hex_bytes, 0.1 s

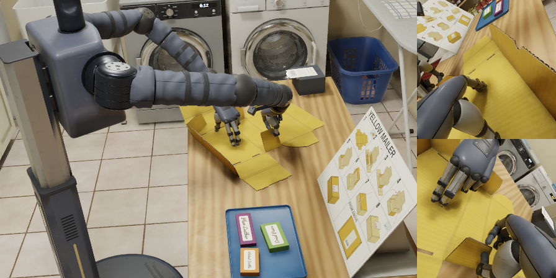R 159 1039 1610, 15 99 -1, -33 5 94, 7, tips 17 29 107, 18 59 108, 6 43 74, -10 41 66, -21 39 60. L -6 1070 1652, 3 100 -3, -54 4 84, 96, tips 15 16 120, 23 -106 124, 6 -106 125, -10 -40 66, -21 -39 60. Base. Camera 1084, -4 55 84, 100 7 0

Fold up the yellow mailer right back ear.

7FD7CD8018277EC7F7FD27FE80F8007FF7ED801800800800800800800800800800800800800800800800007800800800800800800800800800800800800800800800800800800
